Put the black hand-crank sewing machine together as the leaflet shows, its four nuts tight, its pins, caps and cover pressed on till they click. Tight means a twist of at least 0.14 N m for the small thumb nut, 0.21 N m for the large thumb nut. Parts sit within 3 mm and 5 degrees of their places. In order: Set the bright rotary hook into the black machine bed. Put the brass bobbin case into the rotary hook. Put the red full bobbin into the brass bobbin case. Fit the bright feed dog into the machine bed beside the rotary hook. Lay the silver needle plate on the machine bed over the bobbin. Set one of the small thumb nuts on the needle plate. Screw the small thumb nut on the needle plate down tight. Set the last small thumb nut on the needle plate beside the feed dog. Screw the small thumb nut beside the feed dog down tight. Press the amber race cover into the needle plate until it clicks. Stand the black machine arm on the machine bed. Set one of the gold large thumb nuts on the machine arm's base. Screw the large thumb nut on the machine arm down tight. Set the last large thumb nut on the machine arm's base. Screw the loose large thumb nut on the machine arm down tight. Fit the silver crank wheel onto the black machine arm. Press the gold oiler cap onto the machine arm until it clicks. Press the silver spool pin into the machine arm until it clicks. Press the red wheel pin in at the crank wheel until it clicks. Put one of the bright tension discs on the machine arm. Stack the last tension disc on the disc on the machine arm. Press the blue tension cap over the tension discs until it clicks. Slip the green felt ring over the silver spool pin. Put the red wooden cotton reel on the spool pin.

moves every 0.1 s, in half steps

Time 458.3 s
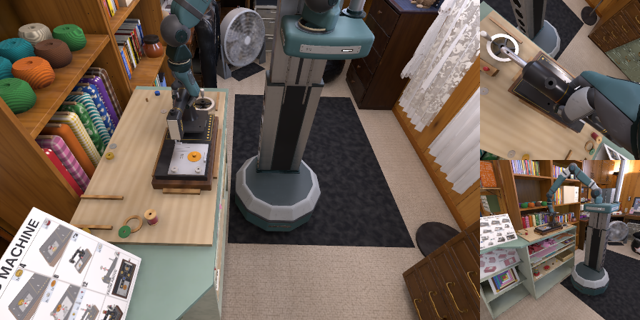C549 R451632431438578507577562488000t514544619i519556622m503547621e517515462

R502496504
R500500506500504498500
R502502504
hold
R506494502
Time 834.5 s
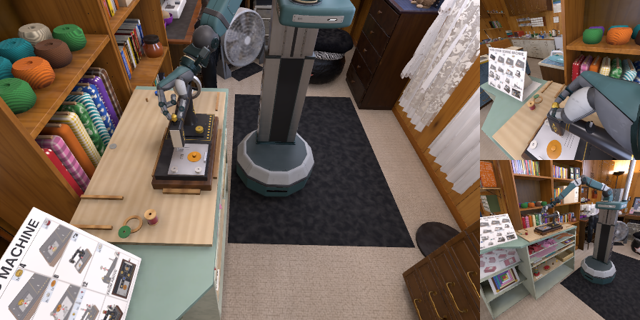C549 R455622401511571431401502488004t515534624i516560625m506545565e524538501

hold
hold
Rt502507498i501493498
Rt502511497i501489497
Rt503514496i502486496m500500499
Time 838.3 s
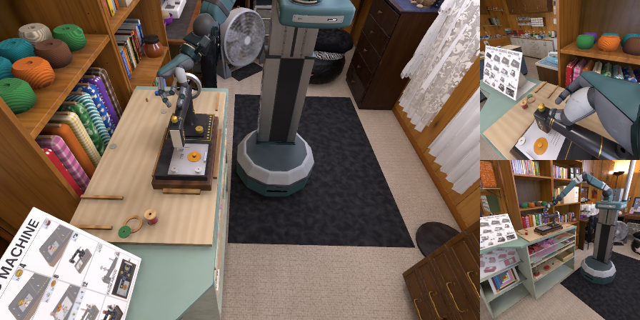C549 R454618413508575435401499487006t516531624i516561625m506544574e525529505

R490484597517500506500
R490484606519498507500
R489484608519498507500t500499500
R488486609520500505500
R488486609521500503500
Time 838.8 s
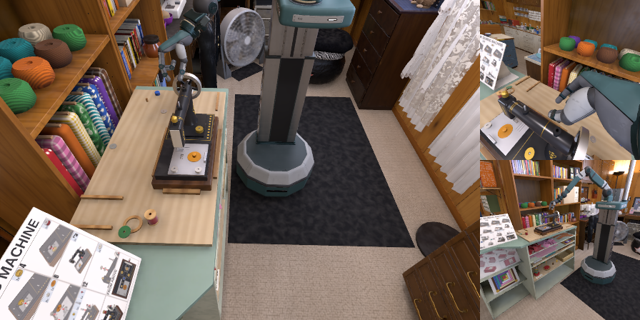C549 R451614441504585448401496486010t515529624i515564625m506544574e526516518

R488486609521500503500
R488486609518500504500
R487486611519500502500
R487486611519500502500
R486486610520502500500
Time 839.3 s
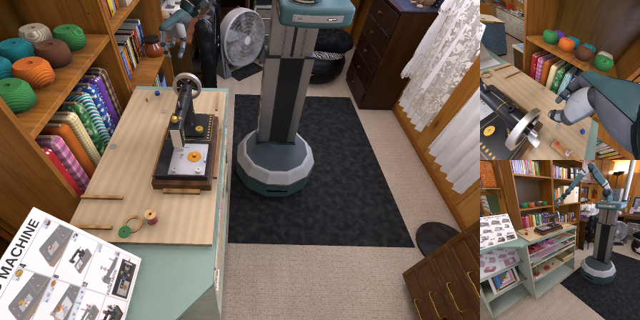C549 R448610470501593462401495486010t515529624i515564625m506544574e529506531

R486488610520502500500
R486500610520502500500
R486518609518502500500
R489552588513502500500
R492582560509502500500
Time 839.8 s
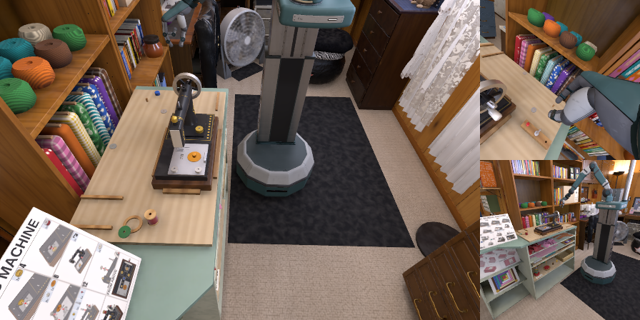C549 R445613494500597475401497487010t515529624i515564625m506544574e529502540

R494604532507500499500
R496612514
R500612504
R501604503
R503588504
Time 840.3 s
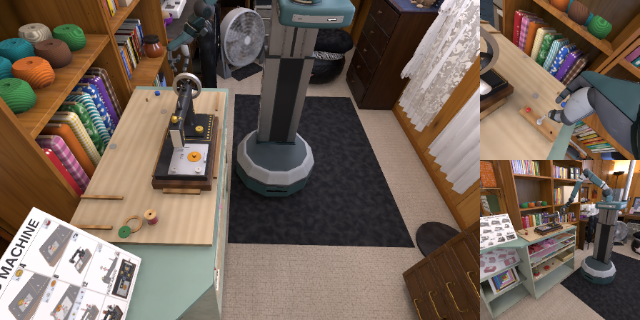C549 R444643498501598478401498487010t515529624i515564625m506544574e514517535

R502574501
R502556501
R502538501
R502520501
hold
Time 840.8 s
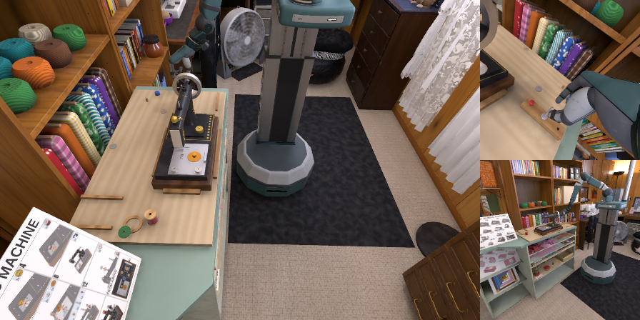C549 R444654498501597478401498487010t515529624i515564625m506544574e508526533

hold
hold
hold
R502502501
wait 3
R501512498
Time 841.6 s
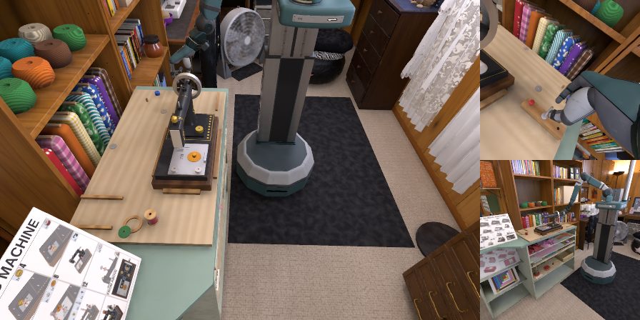C549 R444654498501597478401498487010t515529624i515564625m506544574e508526533

R497524496
R497532496
R499534497
R502534501
R502534501
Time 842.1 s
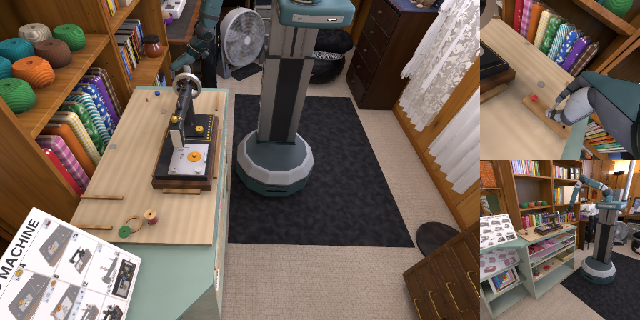C549 R443662497501597478401498487010t515529624i515564625m506544574e505532531

R502534501
R503534499
R500530500
R500524500
R502514501
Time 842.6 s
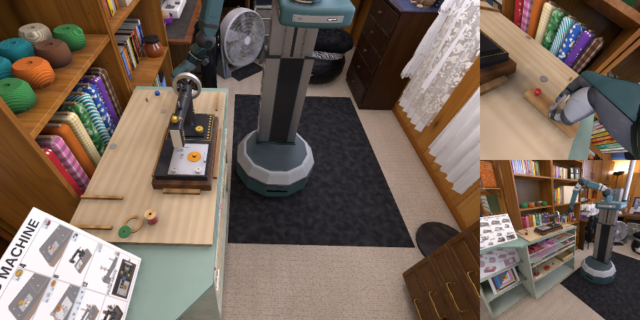C549 R443670497501597478401498487010t515529624i515564625m506544574e502539530

hold
hold
hold
hold
Rt500506500i500496500
hold
